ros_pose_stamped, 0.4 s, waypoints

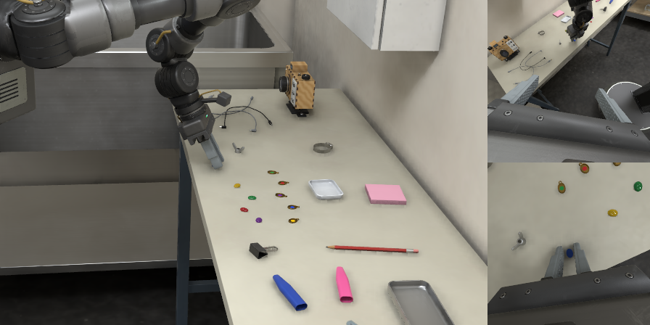R 456 -408 815, 18 -43 -89, -92 -39 0, 20. L 526 24 1047, -3 -78 -62, -90 29 -32, 110. Camera -1019 -1213 1571, 82 41 -41, 47 -88 5
right_pose: {position: {x: 0.4561, y: -0.4082, z: 0.8153}, orientation: {x: 0.810, y: -0.535, z: 0.199, w: 0.133}}
right_gripper: {position: 0.0202}
left_pose: {position: {x: 0.5263, y: 0.0241, z: 1.0467}, orientation: {x: 0.475, y: -0.766, z: 0.360, w: 0.242}}
left_gripper: {position: 0.1100}

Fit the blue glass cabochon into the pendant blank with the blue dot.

right_pose: {position: {x: 0.4557, y: -0.4083, z: 0.8157}, orientation: {x: 0.807, y: -0.540, z: 0.199, w: 0.133}}
right_gripper: {position: 0.0132}
left_pose: {position: {x: 0.5261, y: 0.0240, z: 1.0468}, orientation: {x: 0.475, y: -0.766, z: 0.360, w: 0.242}}
